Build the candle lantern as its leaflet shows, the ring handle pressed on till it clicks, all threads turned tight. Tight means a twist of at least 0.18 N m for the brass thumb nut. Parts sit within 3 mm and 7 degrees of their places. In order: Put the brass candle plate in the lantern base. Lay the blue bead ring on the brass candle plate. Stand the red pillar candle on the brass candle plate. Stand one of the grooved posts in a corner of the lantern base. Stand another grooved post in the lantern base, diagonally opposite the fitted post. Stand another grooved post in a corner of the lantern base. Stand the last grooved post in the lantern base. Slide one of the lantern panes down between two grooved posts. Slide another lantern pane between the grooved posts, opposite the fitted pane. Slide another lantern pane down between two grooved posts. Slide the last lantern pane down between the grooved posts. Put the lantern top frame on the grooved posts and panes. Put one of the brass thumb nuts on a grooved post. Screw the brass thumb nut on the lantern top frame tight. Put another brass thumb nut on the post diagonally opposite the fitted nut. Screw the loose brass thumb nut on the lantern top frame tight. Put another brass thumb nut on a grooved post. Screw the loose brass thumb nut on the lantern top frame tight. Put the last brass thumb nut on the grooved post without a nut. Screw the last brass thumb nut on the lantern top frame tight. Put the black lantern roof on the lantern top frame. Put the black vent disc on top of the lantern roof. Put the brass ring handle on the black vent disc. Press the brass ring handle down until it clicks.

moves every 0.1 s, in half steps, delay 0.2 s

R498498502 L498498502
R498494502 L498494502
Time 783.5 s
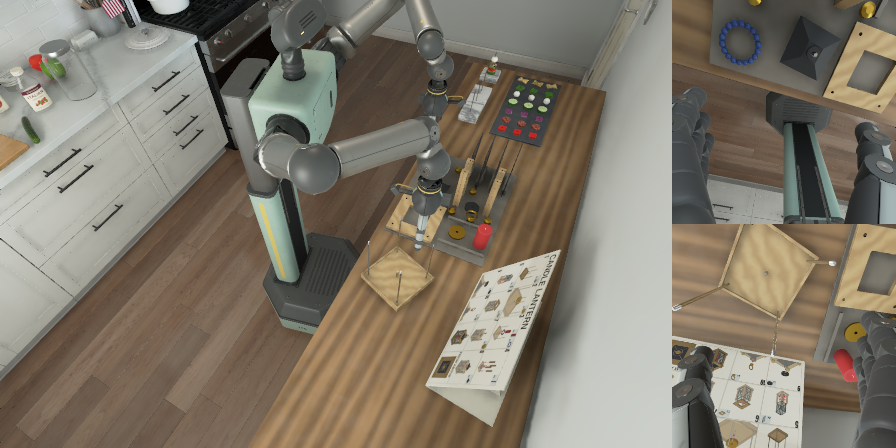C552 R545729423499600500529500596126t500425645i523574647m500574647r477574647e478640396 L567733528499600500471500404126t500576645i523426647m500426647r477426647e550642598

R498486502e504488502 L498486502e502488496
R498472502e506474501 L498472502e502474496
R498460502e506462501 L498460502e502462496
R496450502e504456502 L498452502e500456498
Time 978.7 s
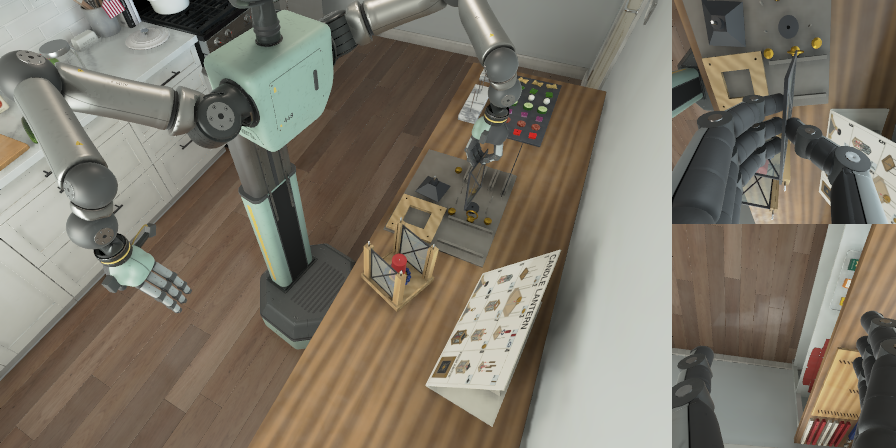C552 R385691359500600500596500473126t500425645i523574647m500574647r477574647e350600422 L590712466498600504576504435000t500508644i523493646m500493646r477494647e573619534

L434464421500508502500t500478487i500513494e470474422
L432464420500508502500e468480422
L432466420500508502500e456470421
L432466422500508502500e450470420
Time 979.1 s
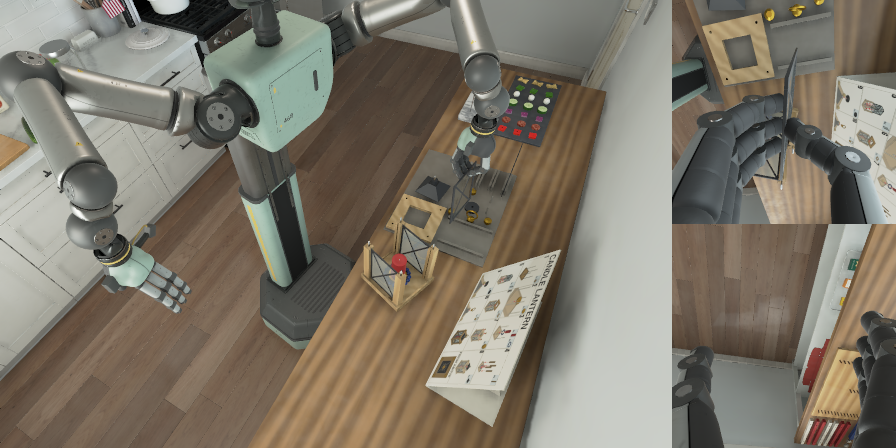C552 R385691358500600500596500473126t500425645i523574647m500574647r477574647e350600423 L576705448497600504572505431000t500508644i523493646m500493646r477494647e567612518

L432464422500508502500e448482420
L434466423500508502500e446490422
L434466421500510502500e438492419
L434470423500510502500e428486422
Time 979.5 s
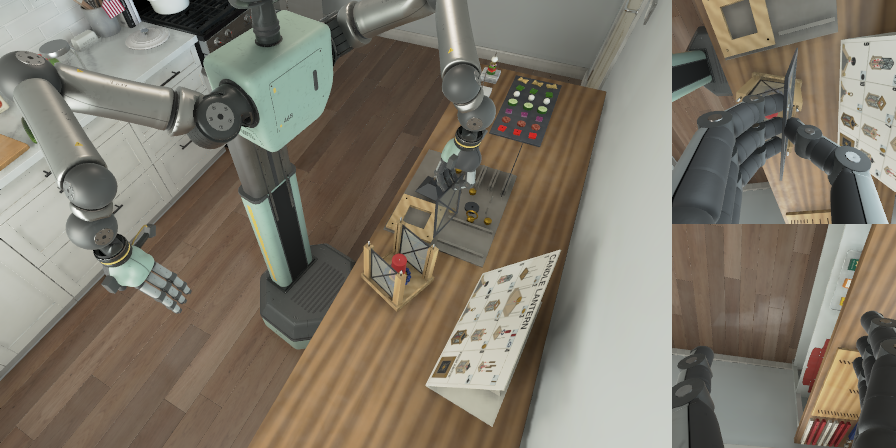C552 R385691358500600500596500473126t500425645i523574647m500574647r477574647e350600423 L561698430496600506568507427000t500508644i523493646m500493646r477494647e557606502

L436478425500508502500e424492424
L446496438500506500500
L460526456500504500500
L478542478
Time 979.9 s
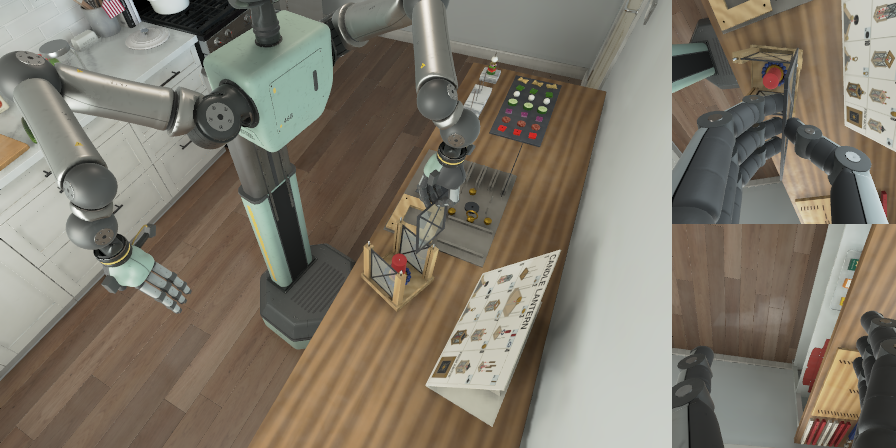C552 R385691358500600500596500473126t500425645i523574647m500574647r477574647e350600423 L547693413495600507563508422000t500508644i523493646m500493646r477494647e542604485

L493540493
L500526502
L500510504498502500500
hold
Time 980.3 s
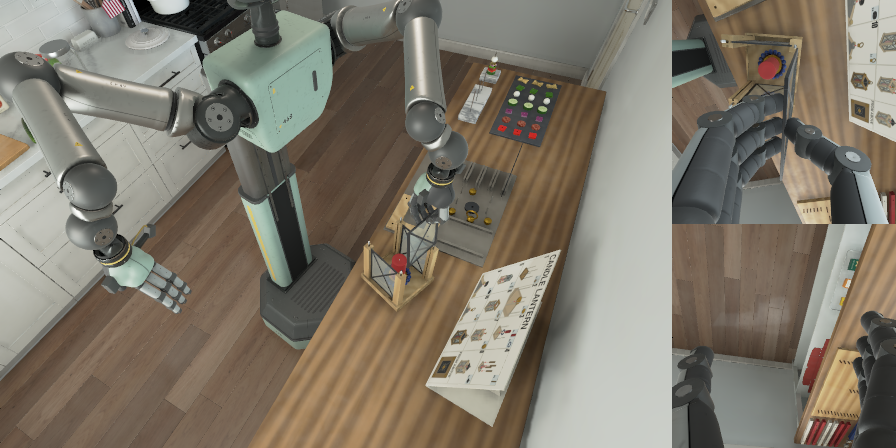C552 R385691358500600500596500473126t500425645i523574647m500574647r477574647e350599423 L543701408495600507562509422000t500508644i523493646m500493646r477494647e538609478

hold
hold
hold
hold
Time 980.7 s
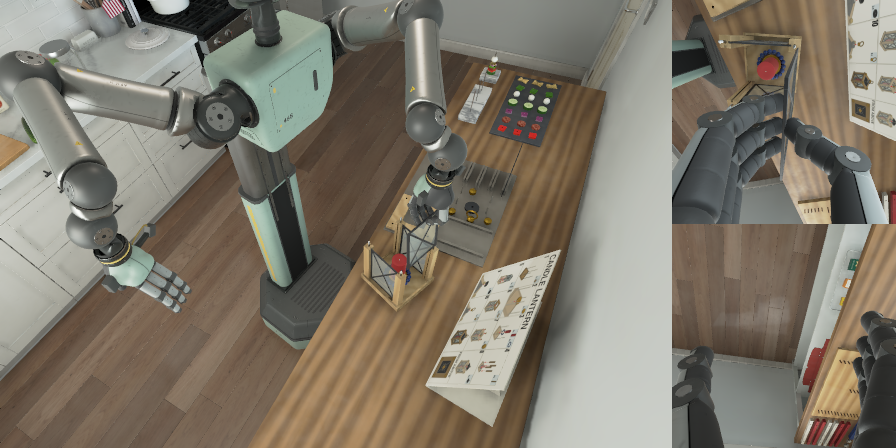C552 R385691358500600500596500473126t500425645i523574647m500574647r477574647e350599423 L543701408495600507561508421000t500508644i523493646m500493646r477494647e539610478

L503500508
L503498508t500479488m500512494r500516492
hold
hold
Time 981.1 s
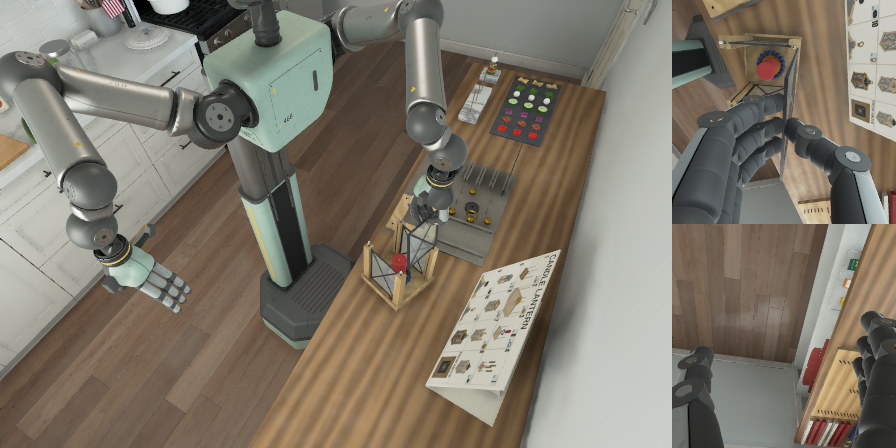C552 R385691358500600500596500473126t500425645i523574647m500574647r477574647e350599423 L543702408495600507561508421000t500508644i523493646m500493646r477494647e539610478

hold
L500498502500500504500
L502498502501500506500
L504498502501500508500
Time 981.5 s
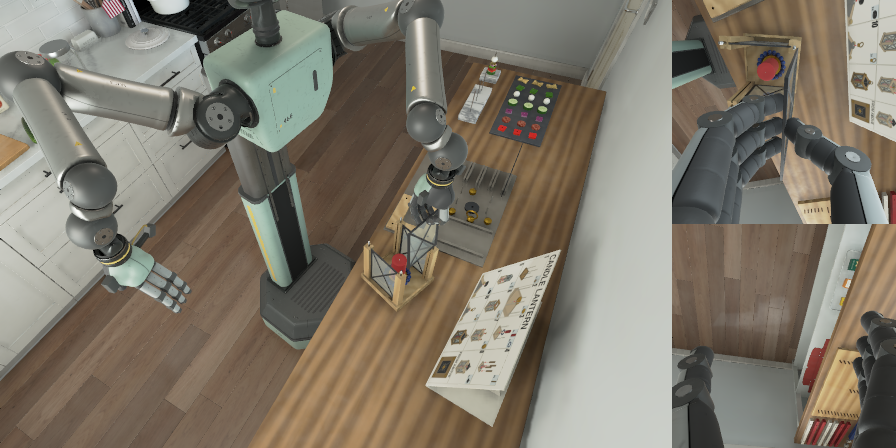C552 R385691358500600500596500473126t500425645i523574647m500574647r477574647e350600423 L543701408495600507561508421000t500508644i523493646m500493646r477494647e539610478

L502498502501500508500
L502506502499500506500
L500516504500502504500
L500522504
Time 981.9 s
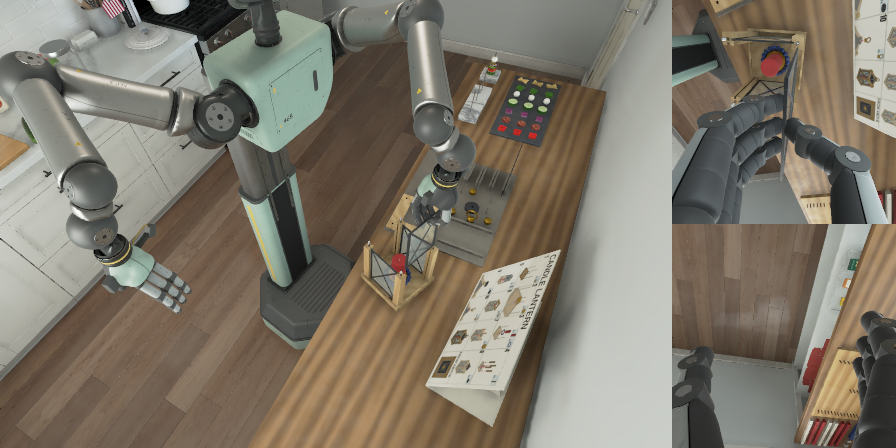C552 R385691358500600500596500473126t500425645i523574647m500574647r477574647e350599423 L544702407489599507560512421000t500508644i523493646m500493646r477494647e539612477

L500522504
L500514504
hold
hold
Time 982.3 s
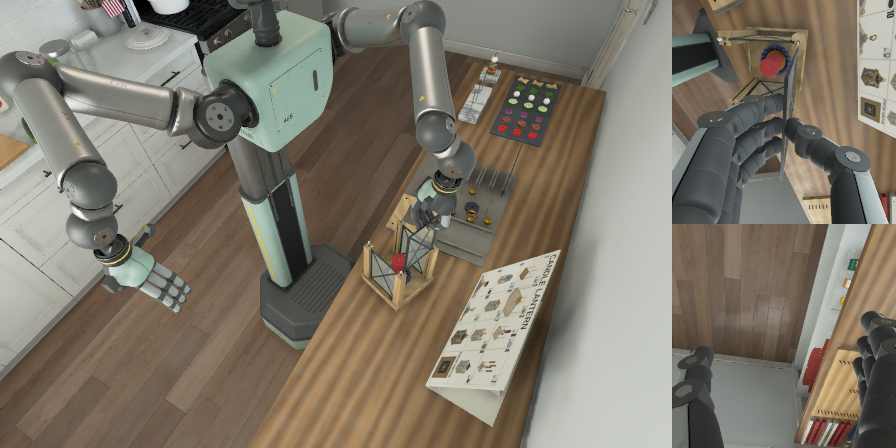C552 R385691358500600500596500473126t500425645i523574647m500574647r477574647e350600423 L544706407488599508560513421000t500508644i523493646m500493646r477494647e540614477

hold
hold
L500500504
L499504506
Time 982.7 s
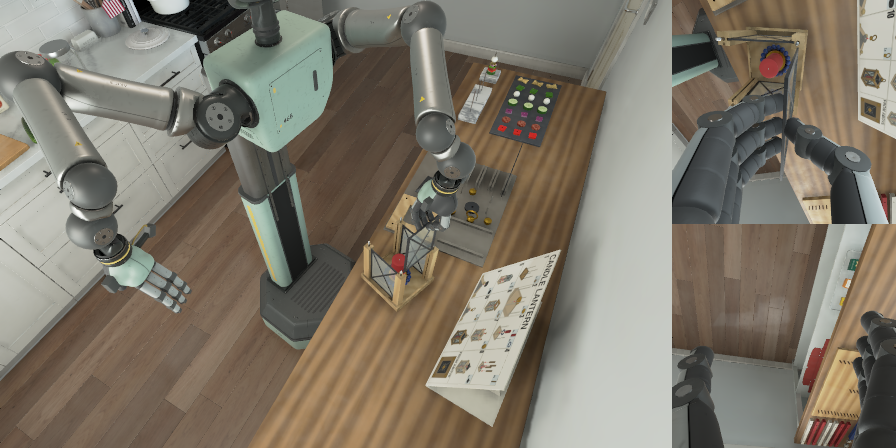C552 R385691358500600500596500473126t500425645i523574647m500574647r477574647e350599423 L544706408488599507560513421000t500508644i523493646m500493646r477494647e541614477

L499508506
L500510504
L500512504
L500512504
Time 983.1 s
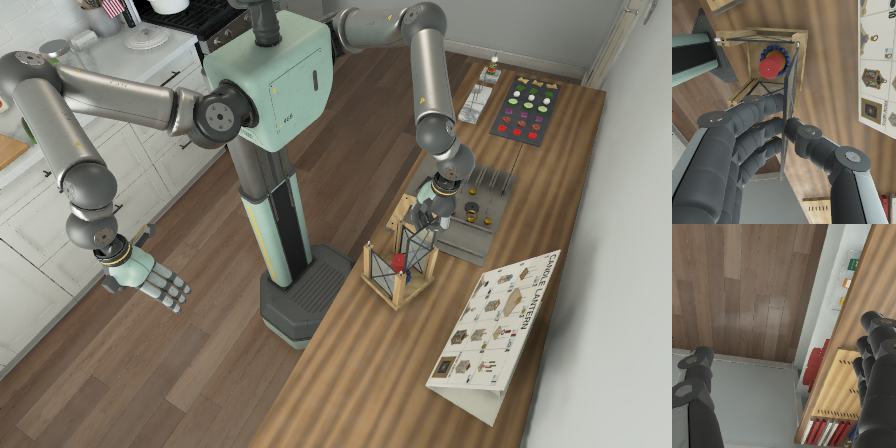C552 R385691358500600500596500473126t500425645i523574647m500574647r477574647e350600423 L544708408488599507560513421000t500508644i523493646m500493646r477494647e541615477

L500508504
hold
hold
hold
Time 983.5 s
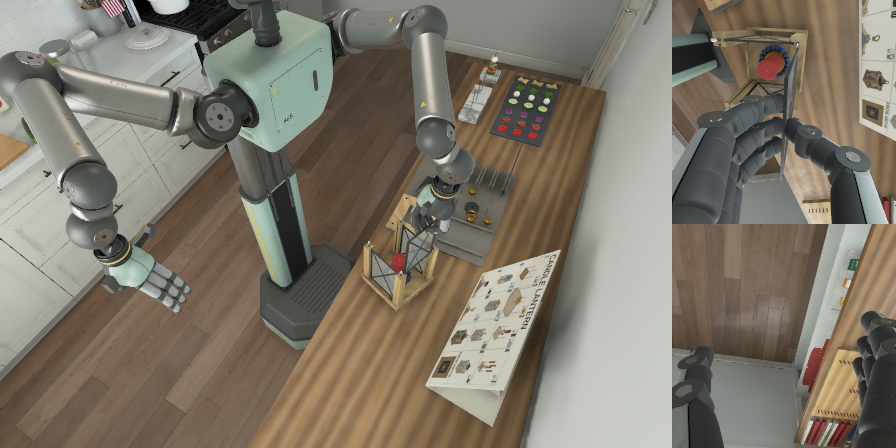C552 R385691358500600500596500473126t500425645i523574647m500574647r477574647e350600423 L544710408488599507560513421000t500508644i523493646m500493646r477494647e542617476

hold
hold
L497498506t500479489i500514493
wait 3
L500512504
L500530504
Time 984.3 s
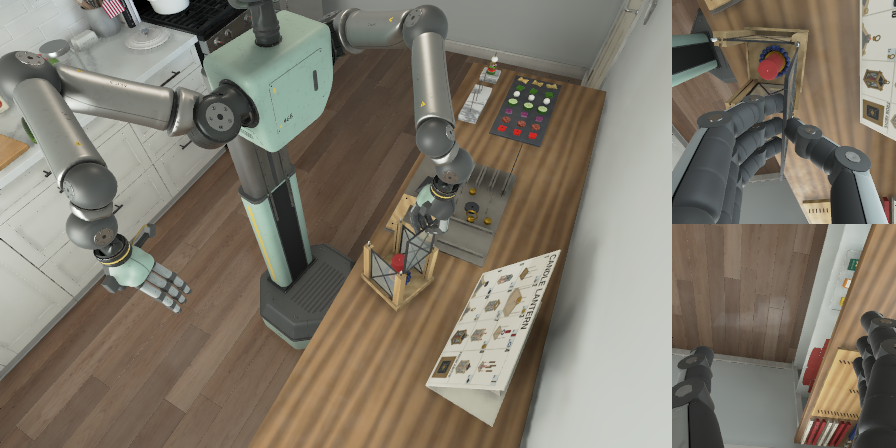C552 R385691358500600500596500473126t500425645i523574647m500574647r477574647e350599423 L543710408488599507560513421000t500508644i523493646m500494646r477494647e542616477

L500550504
L500562504
L500572504
L500576504
